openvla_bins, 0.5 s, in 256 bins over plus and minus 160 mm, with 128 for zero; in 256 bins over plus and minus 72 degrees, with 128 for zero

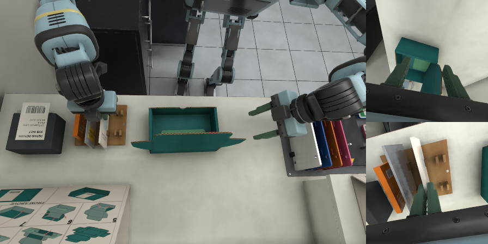R -239 -18 658, -11 32 94, 99 0 12, 4. L 209 8 634, -59 28 76, 11 96 -27, 60. Base. Camera 724, 10 -32 -94

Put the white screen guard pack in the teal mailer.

138 117 99 128 128 128 9 128 128 128 128 128 128 140 128 128 128
